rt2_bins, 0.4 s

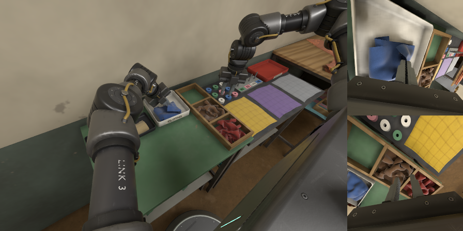R 467 -401 147, 0 0 -100, -71 -71 0, 26. L 634 -172 66, 0 -56 -83, -11 -82 56, 3. Base. Camera 161 175 615, 52 -43 -74, -60 -80 5

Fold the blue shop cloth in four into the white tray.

0 128 128 128 128 128 128 195 128 128 136 129 128 128 243 128 128 128
